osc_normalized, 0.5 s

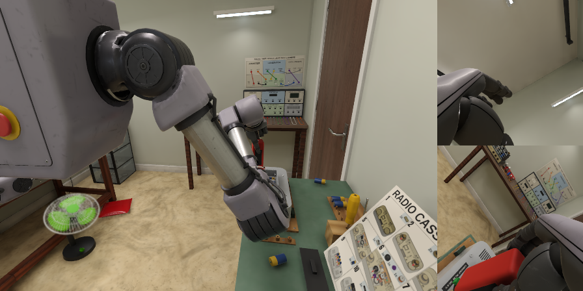R 471 -395 286, 19 -28 -94, 98 13 16, 36, tips 16 21 124, 23 71 125, 5 72 125, -12 43 56, -28 40 51. L 311 270 381, 98 -14 -16, -17 -4 -98, 96, tips 15 12 123, 26 -105 124, 5 -106 125, -16 -106 122, -40 -102 103. Base. Camera -322 -375 590, 92 15 -35, 15 -99 -4

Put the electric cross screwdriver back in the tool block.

[-0.030, -0.067, 0.154, 0.001, -0.001, -0.125, 0.56, 0.000, 0.000, 0.000, 0.000, 0.000, 0.000, 0.000, 0.000, 0.000, 0.000, 0.000, 0.000, 0.000, 0.000, 0.000, 0.000, 0.000, 0.000, 0.000, 0.000, 0.000, -1.00, 0.000, 0.000, 0.000, 0.000, 0.000, 0.000, 0.000, 0.000, 0.000, 0.000, 0.000, 0.000, 0.000, 0.000, 0.000, 0.000, 0.000, 0.000]
